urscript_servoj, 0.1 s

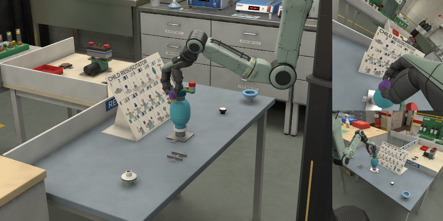R joints -40 -1 118 -25 -89 40, 473 236 231, 0 1 -100, 100 -9 0, 19, tips 19 38 148, 31 77 150, 8 76 149, -13 52 68. Torso joints 771. Base. Camera -982 1617 994, 68 -62 -39, -68 -73 -2
servoj([-0.6997, -0.0150, 2.0598, -0.4372, -1.5584, 0.6920])
rq_move(213)
set_thumb([0.019, 0.038, 0.148])
set_index([0.031, 0.077, 0.150])
set_middle([0.008, 0.076, 0.149])
set_ring([-0.013, 0.052, 0.068])
set_torso([0.771])
set_base([0.000, 0.000, 0.0000])

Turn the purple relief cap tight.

servoj([-0.7789, 0.0659, 1.9655, -0.6083, -1.7362, 1.0087])
rq_move(246)
set_thumb([0.022, 0.057, 0.142])
set_index([0.029, 0.069, 0.148])
set_middle([0.008, 0.068, 0.146])
set_base([0.000, 0.000, -0.0002])
